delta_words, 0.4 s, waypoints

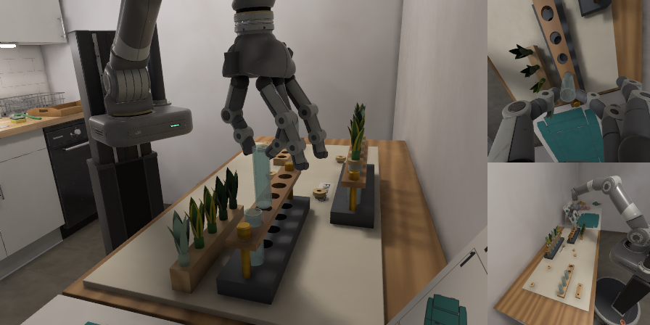R 21 147 557, 1 100 1, 76 0 -65, 24, tips 0 -27 175, 30 94 176, 0 21 177, -30 95 176. Camera 380, -2 30 95, 100 5 0

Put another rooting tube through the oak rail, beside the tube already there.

R right 1 down 40 tipaway 0 close 15t500509496i500500500m500485494r500500500
